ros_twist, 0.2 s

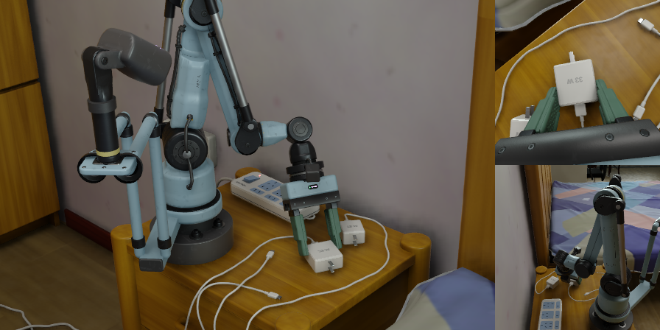R 244 -41 506, 20 -44 -87, -92 -40 0, 53. Camera 290 -1325 1284, -12 89 -43, 99 11 -4

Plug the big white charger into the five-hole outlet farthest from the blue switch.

twist: {linear: {x: -0.003, y: 0.010, z: 0.043}, angular: {x: 0.12, y: 0.09, z: 0.02}}
gripper: {position: 0.042}
